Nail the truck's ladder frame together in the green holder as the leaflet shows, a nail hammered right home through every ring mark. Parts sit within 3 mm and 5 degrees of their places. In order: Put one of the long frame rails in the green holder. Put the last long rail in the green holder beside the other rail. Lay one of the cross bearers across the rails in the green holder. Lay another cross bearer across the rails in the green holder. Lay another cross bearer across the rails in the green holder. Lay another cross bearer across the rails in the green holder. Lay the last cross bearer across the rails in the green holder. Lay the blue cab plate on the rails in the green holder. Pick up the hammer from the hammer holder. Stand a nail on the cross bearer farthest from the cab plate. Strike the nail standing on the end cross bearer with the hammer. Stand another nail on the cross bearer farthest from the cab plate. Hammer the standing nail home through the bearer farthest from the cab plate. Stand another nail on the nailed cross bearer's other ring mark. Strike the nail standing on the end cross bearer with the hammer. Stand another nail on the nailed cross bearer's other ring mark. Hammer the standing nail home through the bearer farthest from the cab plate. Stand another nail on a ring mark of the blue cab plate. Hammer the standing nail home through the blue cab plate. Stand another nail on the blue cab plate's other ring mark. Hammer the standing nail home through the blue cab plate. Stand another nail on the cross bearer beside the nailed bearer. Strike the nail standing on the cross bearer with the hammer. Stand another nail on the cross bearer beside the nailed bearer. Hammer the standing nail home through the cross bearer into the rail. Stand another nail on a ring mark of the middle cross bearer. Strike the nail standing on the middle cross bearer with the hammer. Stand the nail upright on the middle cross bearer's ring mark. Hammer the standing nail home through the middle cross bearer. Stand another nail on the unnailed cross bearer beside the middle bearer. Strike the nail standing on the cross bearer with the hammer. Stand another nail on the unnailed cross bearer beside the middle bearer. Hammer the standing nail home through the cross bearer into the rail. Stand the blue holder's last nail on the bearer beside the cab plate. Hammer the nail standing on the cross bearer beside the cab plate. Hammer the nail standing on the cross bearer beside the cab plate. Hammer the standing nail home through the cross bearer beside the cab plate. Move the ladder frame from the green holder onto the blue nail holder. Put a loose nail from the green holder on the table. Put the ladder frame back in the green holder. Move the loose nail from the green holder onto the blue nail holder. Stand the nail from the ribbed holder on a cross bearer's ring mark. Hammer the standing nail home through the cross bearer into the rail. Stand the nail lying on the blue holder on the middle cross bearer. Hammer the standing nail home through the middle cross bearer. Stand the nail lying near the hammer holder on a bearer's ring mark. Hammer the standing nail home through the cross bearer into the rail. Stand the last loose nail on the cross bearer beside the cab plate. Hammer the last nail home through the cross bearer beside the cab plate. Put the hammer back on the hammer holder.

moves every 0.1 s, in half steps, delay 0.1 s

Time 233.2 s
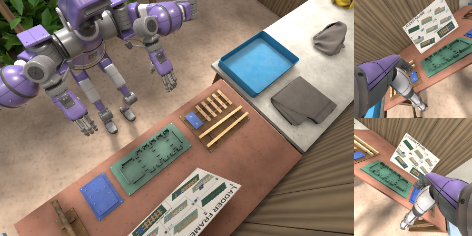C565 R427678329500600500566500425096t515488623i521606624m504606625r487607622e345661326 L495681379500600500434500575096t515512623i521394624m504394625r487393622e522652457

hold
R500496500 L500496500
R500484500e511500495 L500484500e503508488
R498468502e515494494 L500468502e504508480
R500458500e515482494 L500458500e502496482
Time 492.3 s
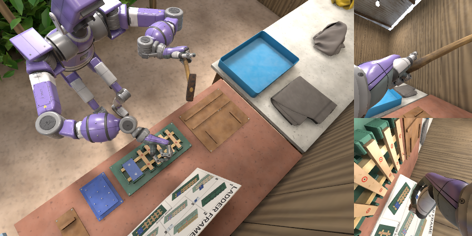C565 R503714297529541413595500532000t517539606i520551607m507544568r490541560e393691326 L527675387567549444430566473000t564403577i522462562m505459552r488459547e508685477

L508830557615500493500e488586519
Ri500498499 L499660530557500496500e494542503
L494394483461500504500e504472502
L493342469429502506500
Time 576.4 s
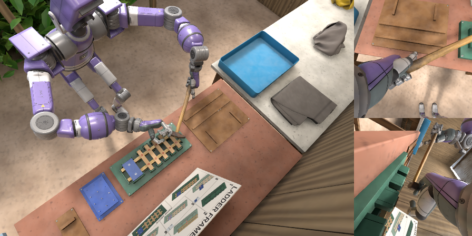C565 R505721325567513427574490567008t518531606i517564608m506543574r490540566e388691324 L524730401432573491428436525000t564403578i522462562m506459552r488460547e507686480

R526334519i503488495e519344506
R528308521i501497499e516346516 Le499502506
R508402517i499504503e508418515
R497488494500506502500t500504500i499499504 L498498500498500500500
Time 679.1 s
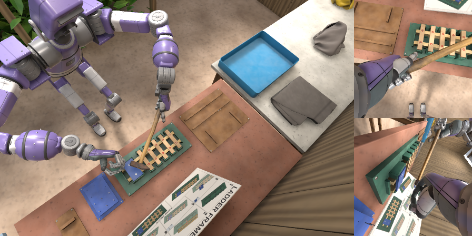C565 R457718289558522422581496559000t517540606i520551608m506543568r490542561e339685310 L486724363432573489427436526000t564403579i522462563m505459552r488459547e491671450

R523524547491480491500t500503499m500501498r500500498
R531532530492488495500i501495497
R531532515496494498500i501496497m500501498r500501498
R521526506t501501500i501497498r499500500
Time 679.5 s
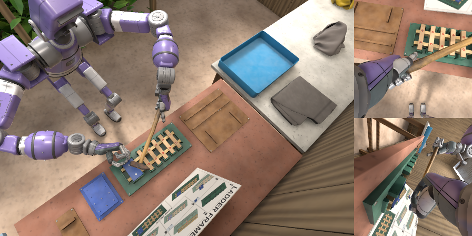C565 R463723297567515427574496567000t517540606i520551608m506545566r490542559e342693310 L486724363432573489427436526000t564403579i522462563m505459552r488459547e491671450

R510516501m500499501r500500501
hold
R500500500
hold
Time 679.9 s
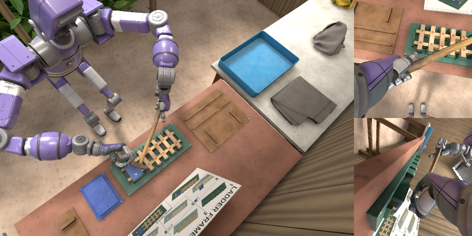C565 R465726297567515427574496567000t518540606i520551608m506544567r490542560e344695310 L486724363432573489427436526000t564403579i522462563m505459552r488459547e491671450

R500502500
R500506500
R500508500
R500510500
R500510500
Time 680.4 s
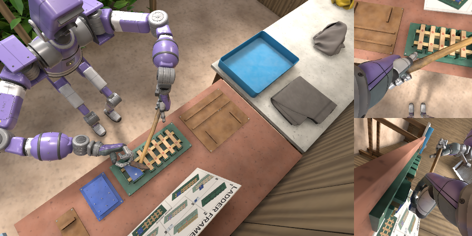C565 R465727297567515427574496567000t518540606i520551608m506544567r490542560e344696310 L486724363432573489427436526000t564403579i522462563m505459552r488459547e491671450

R500514500
R500512500
hold
R498506500
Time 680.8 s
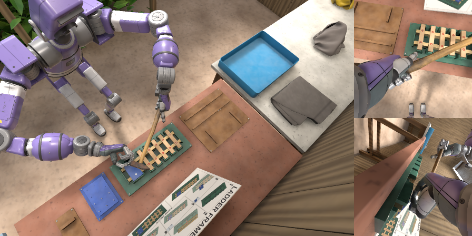C565 R465728297567515427574496567000t518540607i520551608m506544567r490542560e344697311 L486724363432573489427436526000t564403579i522462563m505459552r488459547e491671450

hold
R498502500t500502499
R500500500
hold
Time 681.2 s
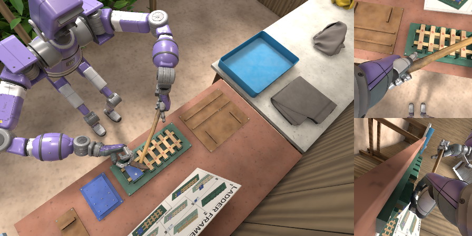C565 R465729297567515427574496567000t518540607i520551608m506544567r490542560e344698311 L486724363432573489427436526000t564403579i522462563m505459552r488459547e491671450

hold
hold
Rm500500501 L487510505e502494504
Rr500500501 L475520509e503502512
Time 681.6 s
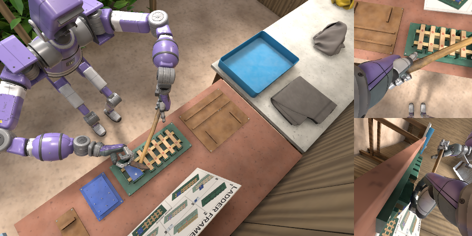C565 R465729297567515427574496567000t517540606i520551608m506544567r490542560e344697311 L486724363432573489427436526000t564403579i522462563m505459552r488459547e491670451

L471522511e503504512
L477518510e503506508
L489512505e503510506
Re500498498 L498512504498500500500
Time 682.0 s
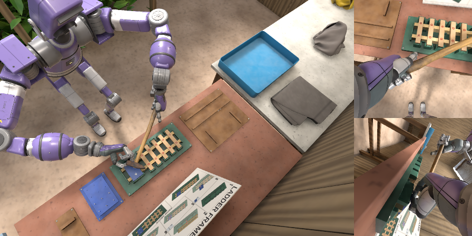C565 R465729297567515427574496567000t517540606i520551608m506544568r490542560e344698311 L480729365432573489427436526000t564403579i522462563m505459552r488459547e491671452

L502506500500500498500
L500502498500500496500
L500502500500500498500
hold
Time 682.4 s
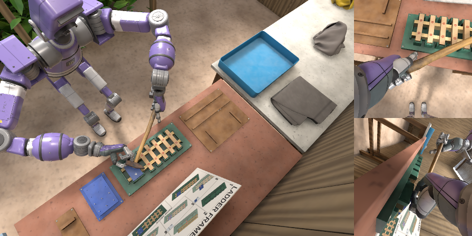C565 R465729297567515427574496567000t517540606i520551608m506544568r490542561e344697311 L480730365433574490426437525000t564404579i522462562m505459552r488459547e491671451

L500500500500500500500
hold
hold
hold
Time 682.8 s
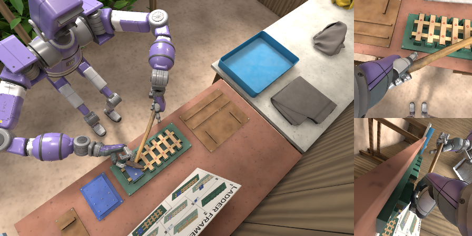C565 R465729297567515427574496567000t517540606i520551608m506544568r490542561e344697311 L480730365433574490426437524000t565404579i522462562m505459552r488459547e491671451

hold
hold
L500502502
L500502502500500498500
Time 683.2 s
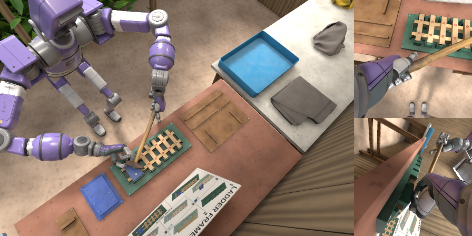C565 R465729297567515427574496567000t517540606i520551608m506544568r490542561e344697311 L480730365433574490426437524000t565404579i522462562m505459552r488459547e491671451

hold
hold
Ri500498499
Rt500501500i500499500
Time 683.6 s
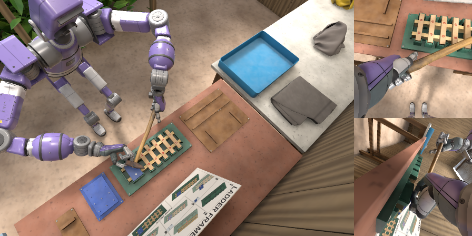C565 R465729297567515427574496567000t517540606i520551608m506544568r490542561e344697311 L480730365434574490426437524000t565404578i522462562m505459552r488459547e491671452

Rt500499500i500501500
Rt500498500
Rt500497500i500503500
Rt500496500i499506500m500500501r500500501
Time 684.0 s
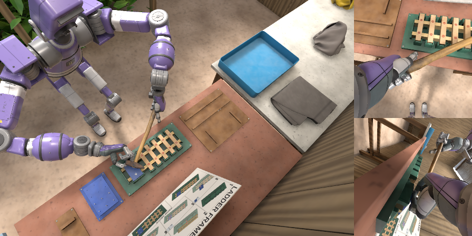C565 R465729297567515427574496567000t517538606i520552608m506544568r490542561e344697311 L480730365434574490426437524000t565404578i522462562m505459552r488459547e491671452

Rt500491501i498511500m500500503r500499503
Rt500494501m500500505r500499504
Rt500497500m500500502r500499504
Rm500500502
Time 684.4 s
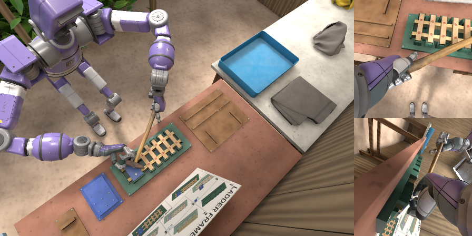C565 R465729297567515427574496567007t517531607i518563608m506543572r490541564e344697311 L480730365434574490426437524000t565404578i522462562m505459552r488459547e491671452

R498500502m500500502
R486496515
R475488527
R477460524
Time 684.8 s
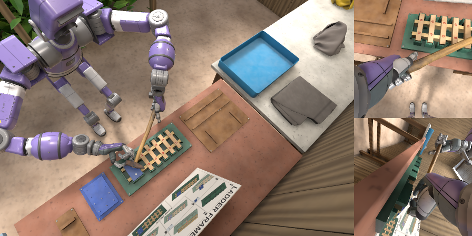C565 R462728300567515427574496567006t517532607i518563608m506543574r490541566e342696311 L480731365434574490426437524000t565404578i522462562m505459552r488459547e491671452

R487438507
R497442472
R501464440
R501488438
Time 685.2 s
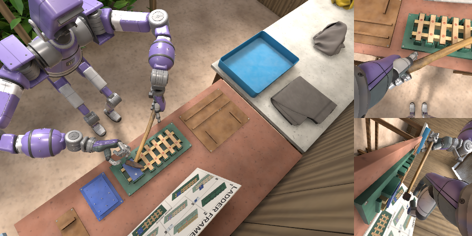C565 R461717295567515427574496567006t517532607i518563608m506543574r490541566e339690310 L480730365434574490426437524000t565404578i522462562m505459552r488459547e491671452

R501506454
R500510478
hold
L500498500
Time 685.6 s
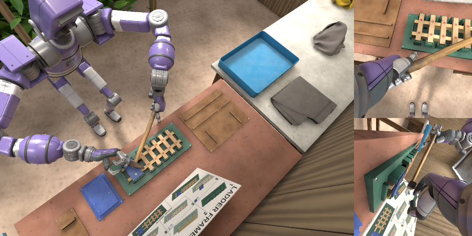C565 R461718289567515427574496567006t517532607i518563608m506543574r490541566e338692310 L480731365434574490426437524000t565404578i522462562m505459552r488459547e491671452

hold
hold
L498500498
hold
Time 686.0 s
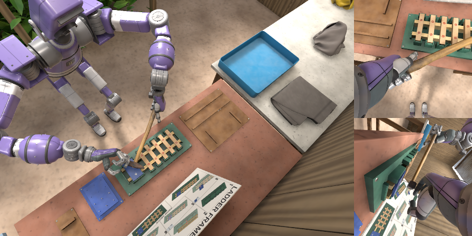C565 R461718289567515427574496567006t517532607i518563608m506543574r490541566e338692310 L480730365434574490426437524000t565404578i522462562m505459552r488459547e491671451

hold
hold
hold
R500502502e504494498
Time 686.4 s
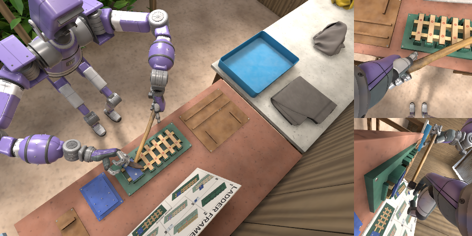C565 R461718289567515427574496567006t517532607i518563608m506543574r490541566e338692310 L480730365434574490426437524000t565404578i522462562m505459552r488459547e491671451

R500506502
R500508500
R500508500
R500508500
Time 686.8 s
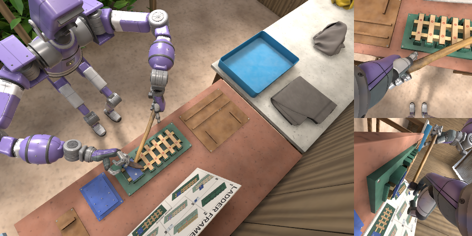C565 R461719289567515427574496567006t517532607i518563608m506543574r490541566e339692310 L480730365434574490426437524000t565404578i522462562m505459552r488459547e491671451

R500510498i500499500
R500512498500500500500
R498514500
R498514500
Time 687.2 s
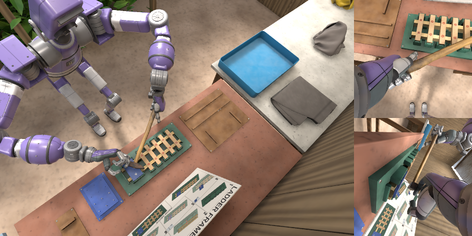C565 R461719289567514427574495567007t517532607i517564608m506543574r490541566e339694311 L480730365434574490426437524000t565404578i522462562m505459552r488459547e491671451

Ri500498499
hold
Ri500497499 L500500500500500500500
hold
Ri501497499
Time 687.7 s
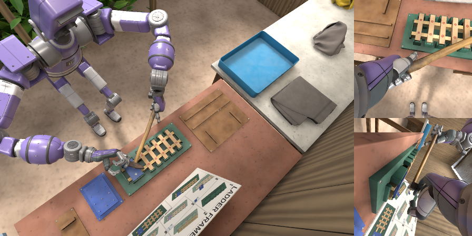C565 R460719289567515427574495567007t517532607i518564608m506543574r490541566e338694311 L480730365433574490426437524000t565404578i522462562m505459552r488459547e491671451

Ri501497499
hold
Ri501496499
R500516498
R500520498
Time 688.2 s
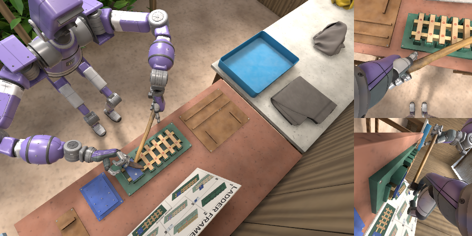C565 R461719289567514427574494567006t517532607i518563608m506543574r490541566e339694311 L480730365433574490426437524000t565404578i522462562m505459552r488459547e491671451

R498524498
R498526498
R498526496 L502502498
Ri501496498
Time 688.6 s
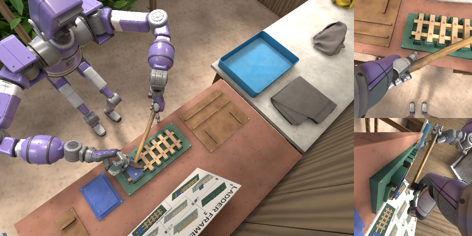C565 R461720289567514427574494567006t517532607i518563608m506543574r490541566e338695311 L480730365434574490426437524000t565404578i522462562m505459552r488459547e491671451

R498526498
hold
hold
R498530498
R498532498
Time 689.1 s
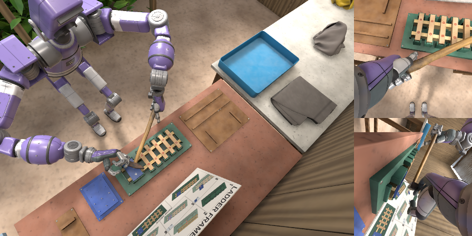C565 R460720289567514427574493567006t517532607i518564608m506543574r490541566e338695311 L480730365433574490426437524000t565404578i522462562m505459552r488459547e491671451

R498534498i501495499
R498538498i501494498
R498540498
R498538498
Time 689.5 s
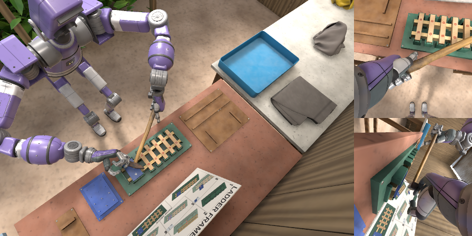C565 R460720288567514427574493567007t517532607i517564608m506543574r490541566e338696311 L480730365434574491426437524000t565403578i522462562m505459552r488459547e491671451

R498540498
R498540498
R496540498i501493498
hold
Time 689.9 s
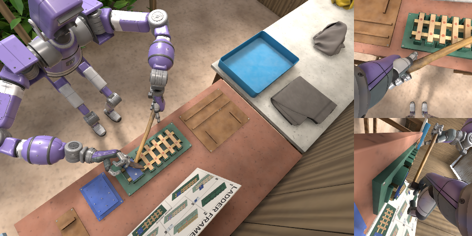C565 R461721288567514427574492567007t517532607i517564608m506543574r490541566e339697311 L480730365434574491426437523000t564403578i522462562m505459552r488459547e491671451

hold
Ri502492497
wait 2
R496542498
R496544498i502492496
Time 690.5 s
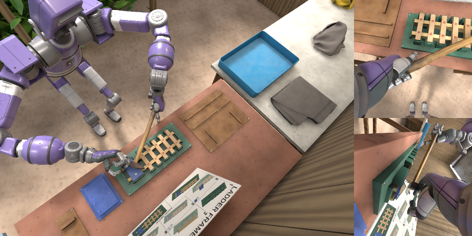C565 R461721288567514427574492567007t517532607i517564608m506543574r490541566e338697311 L480730365434574491426437524000t564403578i522462562m505459552r488459547e491671451

R494548497i502491496
R494550495
R494554495
R494556495
